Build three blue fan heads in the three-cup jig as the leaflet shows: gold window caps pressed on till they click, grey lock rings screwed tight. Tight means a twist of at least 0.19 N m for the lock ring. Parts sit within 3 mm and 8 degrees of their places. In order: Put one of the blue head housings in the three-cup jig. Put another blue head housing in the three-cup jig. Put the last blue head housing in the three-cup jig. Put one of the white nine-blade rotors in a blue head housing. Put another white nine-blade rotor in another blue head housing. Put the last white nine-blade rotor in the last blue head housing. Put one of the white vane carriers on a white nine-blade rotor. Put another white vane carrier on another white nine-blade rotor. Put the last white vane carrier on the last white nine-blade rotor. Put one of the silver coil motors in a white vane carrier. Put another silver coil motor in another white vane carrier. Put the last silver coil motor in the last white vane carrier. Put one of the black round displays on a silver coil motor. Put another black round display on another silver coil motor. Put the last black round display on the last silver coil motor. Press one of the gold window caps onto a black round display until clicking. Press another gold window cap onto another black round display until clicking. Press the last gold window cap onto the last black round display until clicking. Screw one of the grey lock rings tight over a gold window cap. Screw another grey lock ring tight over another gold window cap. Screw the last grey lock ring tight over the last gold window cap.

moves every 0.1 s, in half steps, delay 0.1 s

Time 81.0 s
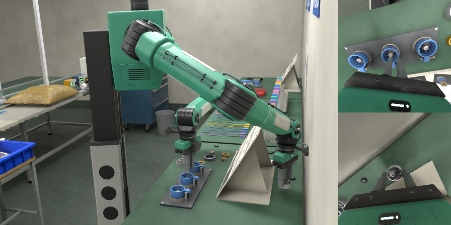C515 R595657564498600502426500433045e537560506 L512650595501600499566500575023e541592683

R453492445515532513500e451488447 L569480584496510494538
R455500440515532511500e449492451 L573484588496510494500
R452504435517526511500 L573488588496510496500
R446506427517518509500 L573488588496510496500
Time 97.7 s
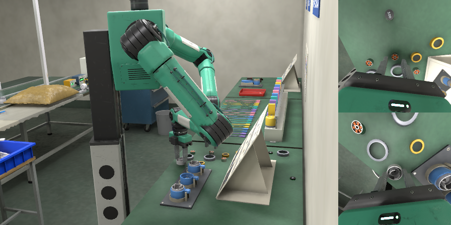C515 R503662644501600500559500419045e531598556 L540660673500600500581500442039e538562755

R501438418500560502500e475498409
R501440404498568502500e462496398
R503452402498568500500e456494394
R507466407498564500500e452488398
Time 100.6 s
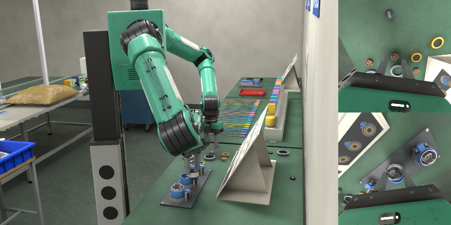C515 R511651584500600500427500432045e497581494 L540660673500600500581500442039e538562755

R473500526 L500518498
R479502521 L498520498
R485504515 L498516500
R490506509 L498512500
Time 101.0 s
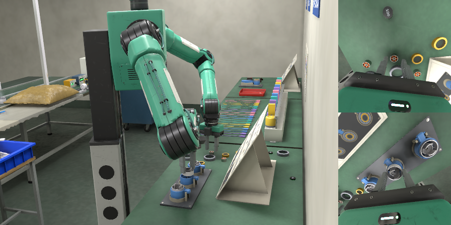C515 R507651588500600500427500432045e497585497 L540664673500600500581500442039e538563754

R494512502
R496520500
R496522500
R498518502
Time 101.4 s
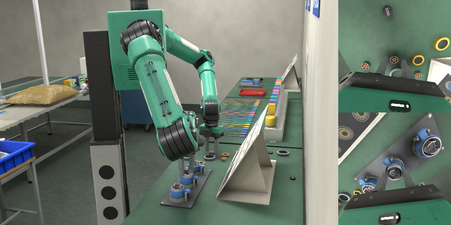C515 R507655588500600500427500432045e496586498 L540665673500600500581500442039e538564753

R498510500
hold
L500500500
hold
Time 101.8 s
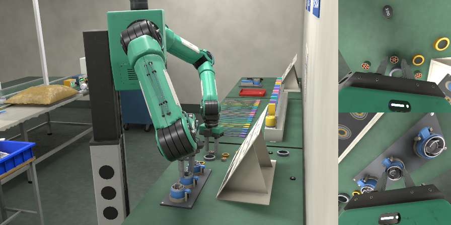C515 R507656588500600500427500432045e495587498 L540665673500600500581500442039e538564753

hold
hold
R498504500500500500512 L498498500500500500461
hold
hold
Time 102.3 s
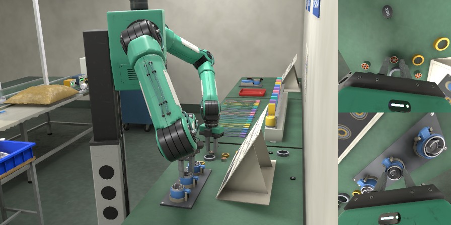C515 R507656588500600500427500432056e495587498 L540665673500600500581500442018e538564753

hold
R498498500
hold
R498488500 L496490498
R500474500e512494497 L496476494500504500500
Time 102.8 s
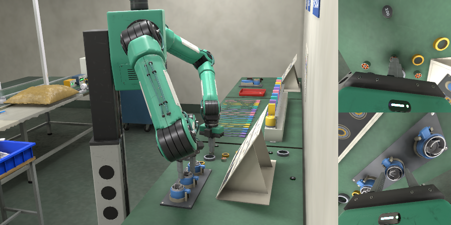C515 R507656588500600500427500432057e495587498 L540665673500600500581500442000e538564753

R498462494500494498500e516486491 L491462478500514500500e521482489
R497460486500482498500 L483456455500530500500
R494464472500464500483 L474456431500544500500
R494472460500448500500 L469462416500552500500
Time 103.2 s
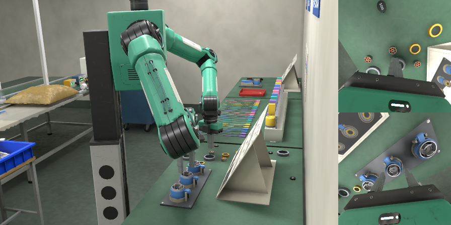C515 R506648586500600500436500423045e498582494 L537656664500600500568500427000e544562747

R489480451500438500500 L467466410500558500500
R489484449500434500500 L465470408500560500500
R489486451500432500500 L465472408500558500500
R489488451500432500500e498436462 L465474406498558500500e548492387
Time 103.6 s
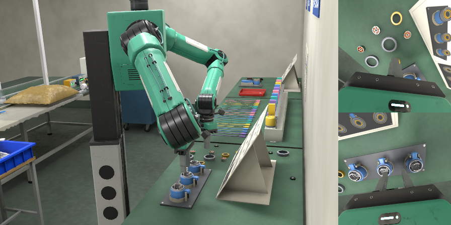C515 R505645577500600500472500404040e498573488 L532651647500600500537500407000e553562733

R491490452500434500500 L465476406498558500500
R492490458500442500500 L465478408500560500500
R492492468500454500500 L469486414500556500500
R493494476500466500500 L472494425500548500500
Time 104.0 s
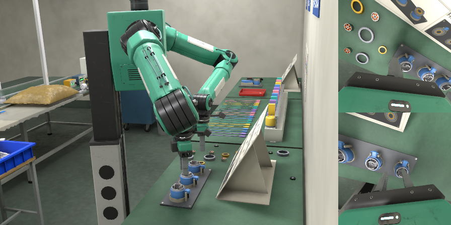C515 R503643566500600500520500402040e495559479 L524646625500600500491500400000e562560703

R495496488500480500500 L477502441498538500500
R498498496 L484506457498528500500
L489506477498516500500
hold
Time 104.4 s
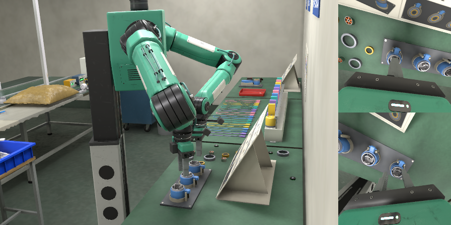C515 R503643564500600500529500404040e494557478 L521647615500600500470500405000e563560691

L496500500500502500500
hold
L498498500
R498498502
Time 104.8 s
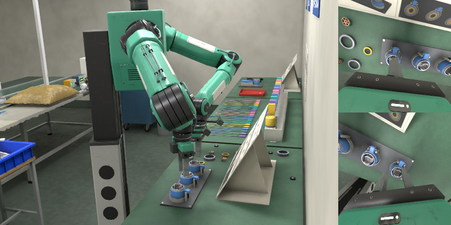C515 R503643564500600500528500404040e494557478 L521647614499600500469500405000e563560690

hold
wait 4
L498500506
hold
hold
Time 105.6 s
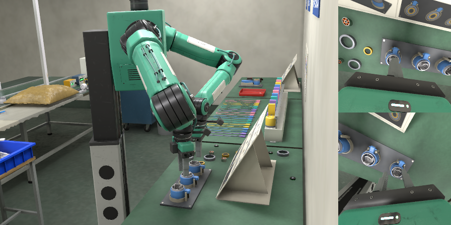C515 R503643564500600500528500404040e494557478 L521647615500600500469500405000e563560691

hold
L505500520500506498539
L512504541498514498500
L520508565498522500500
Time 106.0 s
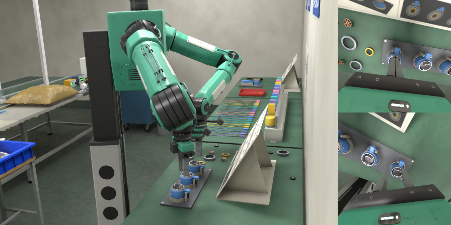C515 R503643564500600501528501404040e494557478 L522648618500600500464500407023e564559694

L525512583500528500500
L529516595500532500500
L529520599500534500500
L534522600500536500500e484486603
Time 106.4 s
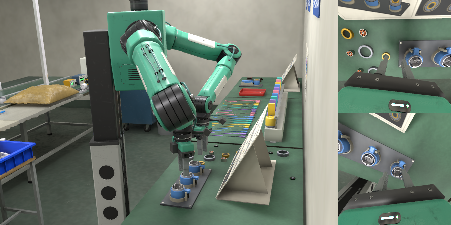C515 R503643565500600500528500404040e494557478 L527651634500600499447500415039e565554705

L534524602500538500500e463512626
L532526606500536500500e449518633
L532526604498536498500e448506617
L531524594500534498500e447502601
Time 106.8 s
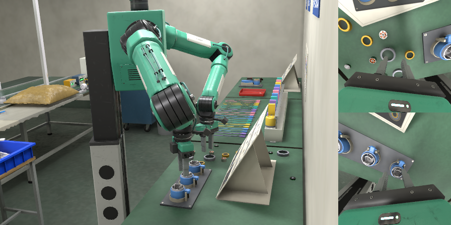C515 R503643565500600500528500404040e494557478 L535657659500600499425499434039e556553735

L524522581500530500500e449504585
L520516563500522500500e463498558
L512510543500514498500
L507504522500508498500
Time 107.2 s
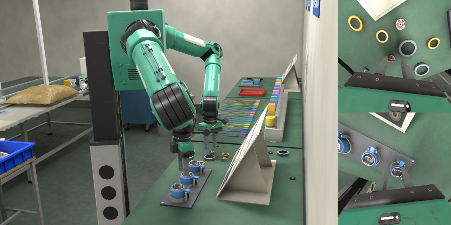C515 R503643565500600500528500404040e494557478 L540660672500600499414500448039e548553749

hold
hold
hold
hold
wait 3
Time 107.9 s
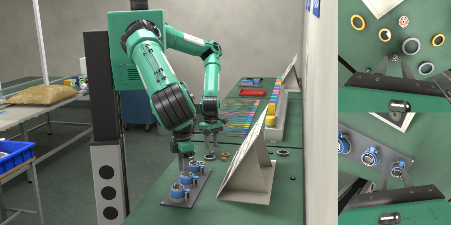C515 R503643565500600500528500404040e494557478 L540661673500600499414500449039e548552749

hold
L498498500
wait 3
L498506500
L500512502
L498518502
L498520502
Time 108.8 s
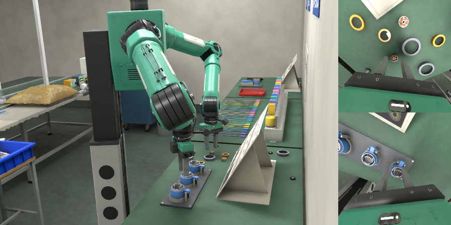C515 R503643565500600500528500404040e494557478 L540662673500600499414500449039e548553749

L498518502
L500512500
L498506500
hold
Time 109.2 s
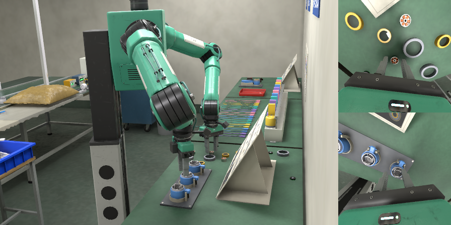C515 R503643565500600500528500404040e494557478 L540666673500600499414500449039e547555747

hold
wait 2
L498498500500500500461
hold
hold
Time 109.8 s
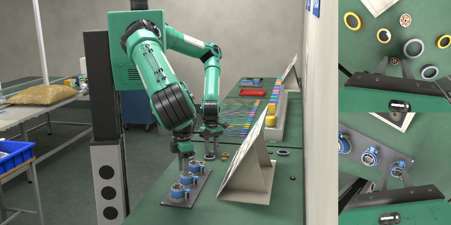C515 R503643565500600500528500404040e494557478 L540666673500600499414500449024e547555747

hold
L498490498500498500500
L495472490500496500500
L488456471500488500500
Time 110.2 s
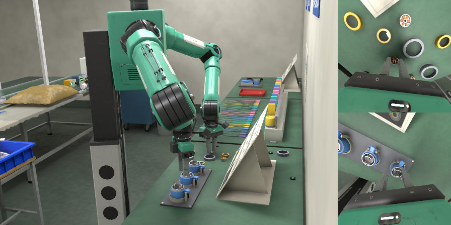C515 R503643565500600500528500404040e494557478 L540665673500600499414500448022e548555748

L479452441502478500500
L471454415502470500500
L467460402500466500500
L462464396500462500500
